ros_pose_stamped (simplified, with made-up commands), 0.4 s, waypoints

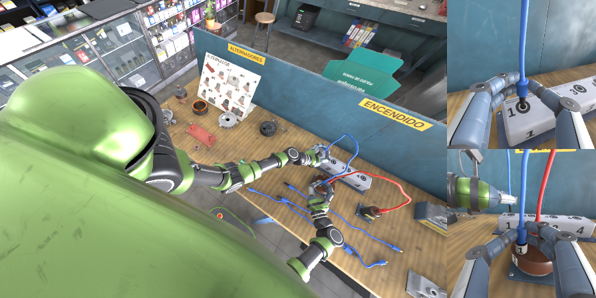R 547 -228 91, 99 13 -2, 13 -99 11, 9, tips 0 -13 145, 12 13 146, -12 12 146. L 719 -160 122, 93 -33 -16, -34 -93 -9, 11, tips 0 17 144, 12 -10 146, -12 -13 148. Base. Camera 83 39 827, 38 29 -88, 61 -79 0
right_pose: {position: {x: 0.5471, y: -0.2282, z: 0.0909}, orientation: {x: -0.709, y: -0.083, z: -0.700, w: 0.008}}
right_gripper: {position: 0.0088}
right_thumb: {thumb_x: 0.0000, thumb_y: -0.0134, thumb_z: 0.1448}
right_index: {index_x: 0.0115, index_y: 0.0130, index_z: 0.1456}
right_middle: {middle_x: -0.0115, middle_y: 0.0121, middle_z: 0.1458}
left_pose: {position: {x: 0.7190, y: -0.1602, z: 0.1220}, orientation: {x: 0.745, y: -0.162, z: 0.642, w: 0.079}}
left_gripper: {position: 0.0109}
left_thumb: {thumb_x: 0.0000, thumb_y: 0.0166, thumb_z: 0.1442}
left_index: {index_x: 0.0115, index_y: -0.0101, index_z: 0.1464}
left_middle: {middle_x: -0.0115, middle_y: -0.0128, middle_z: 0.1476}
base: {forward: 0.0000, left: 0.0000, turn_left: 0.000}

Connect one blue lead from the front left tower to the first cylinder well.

right_pose: {position: {x: 0.5457, y: -0.2274, z: 0.0733}, orientation: {x: -0.713, y: -0.083, z: -0.696, w: 0.008}}
right_gripper: {position: 0.0000}
right_thumb: {thumb_x: 0.0000, thumb_y: 0.0086, thumb_z: 0.1338}
right_index: {index_x: 0.0115, index_y: -0.0028, index_z: 0.1396}
right_middle: {middle_x: -0.0115, middle_y: -0.0049, middle_z: 0.1388}
left_pose: {position: {x: 0.7192, y: -0.1601, z: 0.1219}, orientation: {x: 0.745, y: -0.162, z: 0.642, w: 0.079}}
left_gripper: {position: 0.0000}
left_thumb: {thumb_x: 0.0000, thumb_y: -0.0045, thumb_z: 0.1351}
left_index: {index_x: 0.0115, index_y: 0.0062, index_z: 0.1389}
left_middle: {middle_x: -0.0115, middle_y: 0.0074, middle_z: 0.1384}
base: {forward: 0.0000, left: 0.0001, turn_left: 0.000}
